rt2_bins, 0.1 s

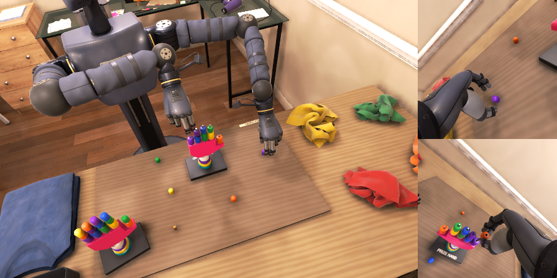R 491 108 262, 5 -1 -100, 98 -21 5, 11, tips 15 33 124, 24 59 125, 6 59 125, -10 44 56, -22 42 51. L 574 368 57, 5 -1 -100, -96 29 -5, 46, tips 15 -16 124, 24 -78 125, 6 -78 125, -10 -40 66, -21 -39 60. Base. Camera 995 -27 811, -59 23 -77, 48 87 -10

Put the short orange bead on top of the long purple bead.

0 128 128 127 128 128 128 255 128 128 128 128 128 128 128 128 128 128 128 128 128 128 128 128 128 128 128 128 128 132 128 128 128 128 128 128 128 128 128 128 128 128 128 128 128 128 128 128
